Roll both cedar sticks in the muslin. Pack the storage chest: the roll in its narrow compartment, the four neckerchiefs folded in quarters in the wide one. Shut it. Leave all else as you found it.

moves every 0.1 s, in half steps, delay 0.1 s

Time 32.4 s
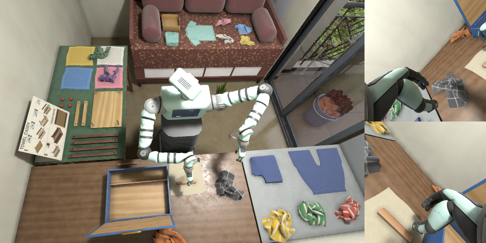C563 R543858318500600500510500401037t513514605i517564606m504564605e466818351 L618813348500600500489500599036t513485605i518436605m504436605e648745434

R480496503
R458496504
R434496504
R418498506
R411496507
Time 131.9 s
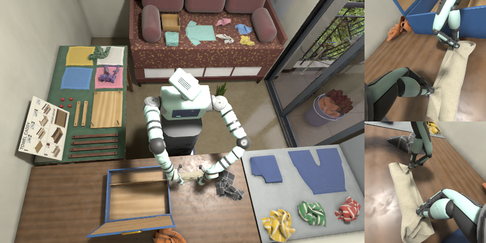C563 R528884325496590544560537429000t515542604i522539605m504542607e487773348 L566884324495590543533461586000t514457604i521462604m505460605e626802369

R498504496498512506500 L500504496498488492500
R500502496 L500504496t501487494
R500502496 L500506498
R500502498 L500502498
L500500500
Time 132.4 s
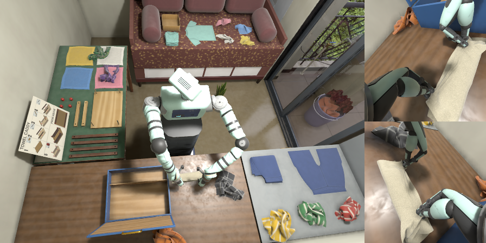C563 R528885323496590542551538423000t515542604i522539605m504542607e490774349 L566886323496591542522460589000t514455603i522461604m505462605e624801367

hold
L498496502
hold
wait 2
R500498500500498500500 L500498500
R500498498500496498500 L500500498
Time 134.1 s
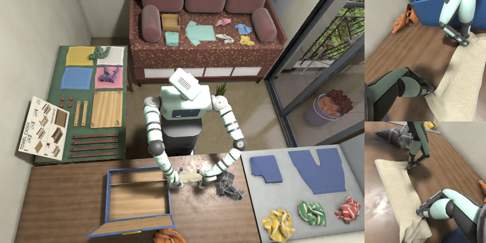C563 R528887320496591542557536427000t515542604i522539605m504542607e486778347 L567889319496591542522460589000t514455603i522461604m505462604e621804367

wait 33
L500496500
R500496502t500510496i495494497m499495496 L500494498t500493497i495506497m499501499
R500494500t499495500i497504500m499506499 Lt499508501i497496500m499492501
Rt499486501i498514501m499513499 L498494500t500518502i498485502m499486501
R498494502t500480501i499515501m501512500 L500494500t501522502i499484501m500484501
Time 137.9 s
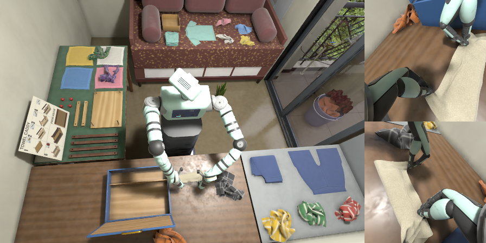C563 R528887319496591542557536427000t512542603i519543605m503547606e486778347 L567888318496591542522460589000t512455602i519458604m504458604e621804367

R498492502t501478501m501512499 L500494500i499486501
R500492500i499507500m501506499 L500494500t501518502m500490501
R500492500t500495500m500502499 L500490500t500507500m500496500
R500484500 L500480500
R498472500 L500468502i500499500e502478496
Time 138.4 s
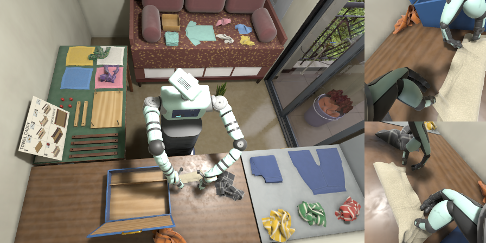C563 R528885319496591542557536427024t513521604i518556605m504558605e486777347 L567887318496591542522460589021t513477604i518444605m504444605e621804366

R500462500t500501500 L506454504498500500500
R500458502502498498500 L516444507496498498500
R504464502 L529448514490496497500
R506474504500498500500 L541454518486496497500
R506478506500496500500 L549456521486496497500
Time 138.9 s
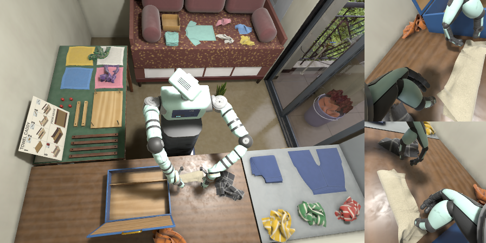C563 R529877319496591542559536428023t513522604i518557605m504557605e485771348 L572875319496593536520465592022t513478604i518443605m504443605e628794368

R504478506 L551460521486496497500
R504478504500498498500 L551462521486496497500
R504482504 L551466521488496495500
R504486504 L553474523488494495500
R504486504 L557480523486494495500
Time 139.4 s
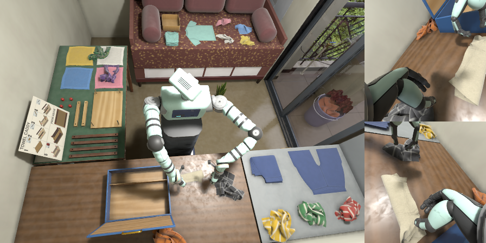C563 R530872320496591542560536429023t513522604i518557605m504557605e485766349 L588865325498598522514479597022t513478604i518443605m504443605e644785381

R504486504 L561482525486494495500
R504486504 L559484525488494495500
R502488502 L547486521490494497500
R500490502 L535490516492496498500
R500494502 L525492511494496498500
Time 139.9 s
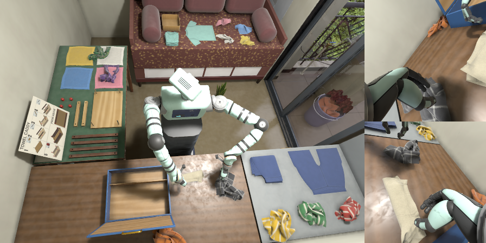C563 R532869320496590542560536429023t513522604i518557605m504557605e486764350 L603862330500599510508490599022t513478604i518443605m504443605e654782394

R500496502 L516492507496498498500
hold
R498496502
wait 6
R502498504500498498500
R514502509498498494500
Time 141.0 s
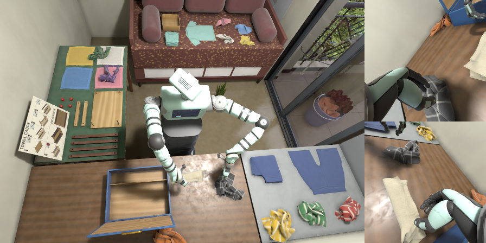C563 R532869320496590542560536429023t513522604i518557605m504557605e486764350 L605861330501600509507491599022t513478604i518443605m504443605e655782396

R533510514495496486500
R559518523491496475500
R578520530486498465500
R590518533482502461500
R595508529478508459500e479576485
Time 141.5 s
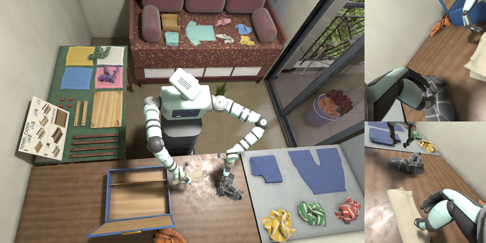C563 R545873325511593536568520429023t513522604i518557605m504557605e484771348 L605861330501600509507491599022t513478604i518443605m504443605e655782396

R589498525474518463500e471588486
R571492514474528471500e466596492
R546488503475536481500e464602498
R516488497478540495500e462602504
R488492493483540509500e461600512
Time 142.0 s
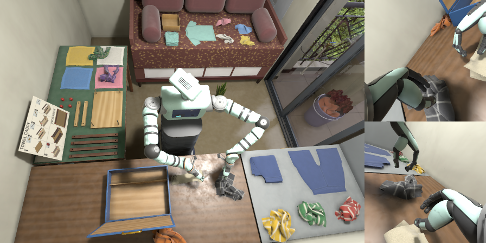C563 R568873328541591510553485417023t513522604i518557605m504557605e478793346 L605861330501600509507491599022t513478604i518443605m504443605e655782396

R464494494491538522500e463594518
R444498497498534530500e465586522
R434504502504526532500e469576524
R434504504508518532500e473564525
R438502507508510531500e479552523
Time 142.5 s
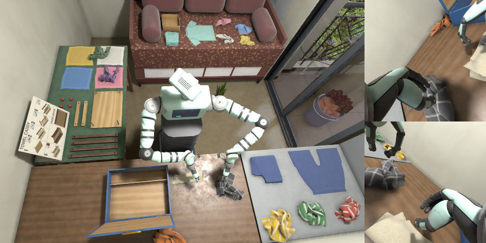C563 R557873326521598494528488405023t513522604i518557605m504557605e468816350 L605861331501600509507491599022t513478604i518443605m504443605e655782396

R445502509509506527500e483540521
R460500508507504520500e489528515
R478498505e496514508
R492498504502500504500e500506502
R496498502 L498496502
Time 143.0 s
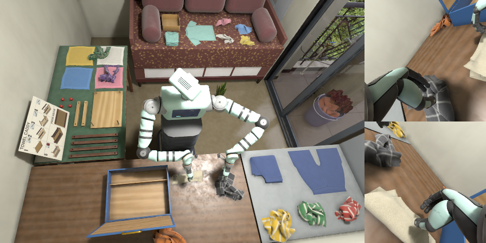C563 R544873328501600500524500403023t513522604i518557605m504557605e463826355 L605861331501600509507491599022t513478604i518443605m504443605e655782396

hold
hold
R498500502t500496500i500504500m500504500
R500502502t500490500i500510500m500509500
R500504502t500486500i500514500m500514500
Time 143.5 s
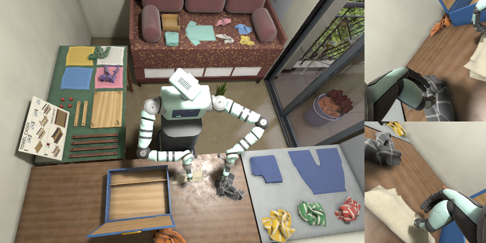C563 R544874328500600500524500403026t513520604i518559605m504559605e463826355 L605861331501600509507491599022t513478604i518443605m504443605e655782396

R498508502t500483500i500517500m500517500
R498510502t500482500i500517500m500518500
R498510502t500482499i500517499m500518500
R498508502t500487498i500512498m500513500
R498508502
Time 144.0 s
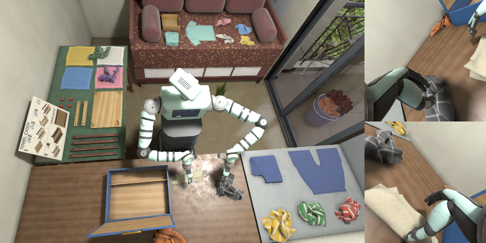C563 R544877328500600500524500403081t513493604i518587605m503587605e464827356 L605861331501600509507491599022t513478604i518443605m504443605e655782396

R498508502t500497499
R498508502
R498508502
R498508500
R498510500
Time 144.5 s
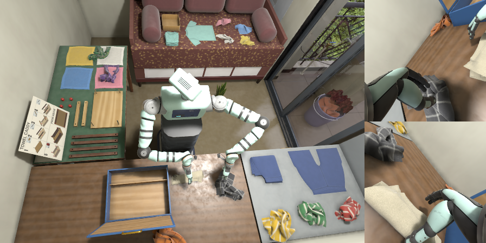C563 R544880328500600500524500403081t513490603i518589604m503590605e464829357 L605861331501600509507491599022t513478604i518443605m504443605e655782396

R498510502
R498508502498500500500
R498508502
R498508502
R498504502
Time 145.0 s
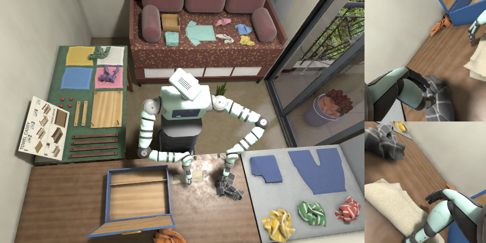C563 R544884327500600500524500403081t513490603i518589604m503590605e464830358 L605861331501600509507491599022t513478604i518443605m504443605e655782396

R498502502
hold
hold
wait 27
R498502502
R498508502
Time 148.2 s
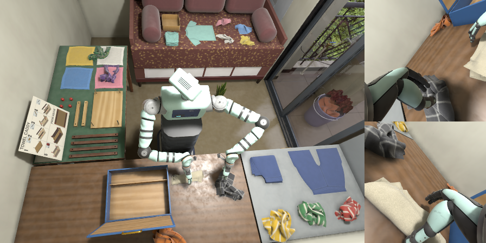C563 R544885327500600500524500403081t513490603i518589604m503590605e464831358 L605861331501600509507491599022t513478604i518443605m504443605e655782396

R498514502
R500518500
R500520500
R498518500
R496514502e502500500
